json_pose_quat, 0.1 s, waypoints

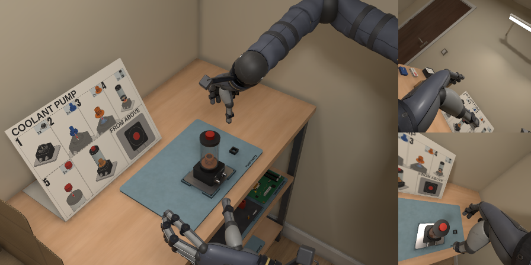R 566 -216 1118, 0 0 -100, 57 -82 0, 70, tips 15 4 124, 24 90 125, 6 89 125, -10 41 66, -22 39 59. L 532 206 1227, 60 -79 12, -77 -61 -19, 96, tips 15 12 123, 21 -106 124, 4 -106 125, -13 -107 122, -28 -104 102. Camera 426 673 1860, 16 -72 -68, -97 -23 0
{"right": {"position": [0.566, -0.216, 1.118], "rotation": [0.002, 0.954, 0.300, 0.000], "gripper": 0.070, "thumb": [0.015, 0.004, 0.124], "index": [0.024, 0.090, 0.125], "middle": [0.006, 0.089, 0.125], "ring": [-0.010, 0.041, 0.066], "little": [-0.022, 0.039, 0.059]}, "left": {"position": [0.532, 0.206, 1.227], "rotation": [0.265, 0.563, -0.353, 0.698], "gripper": 0.096, "thumb": [0.015, 0.012, 0.123], "index": [0.021, -0.106, 0.124], "middle": [0.004, -0.106, 0.125], "ring": [-0.013, -0.107, 0.122], "little": [-0.028, -0.104, 0.102]}}

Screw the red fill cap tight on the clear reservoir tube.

{"right": {"position": [0.545, -0.229, 1.147], "rotation": [0.002, 0.923, 0.384, 0.000], "index": [0.024, 0.089, 0.125], "middle": [0.006, 0.090, 0.125], "little": [-0.021, 0.039, 0.060]}}
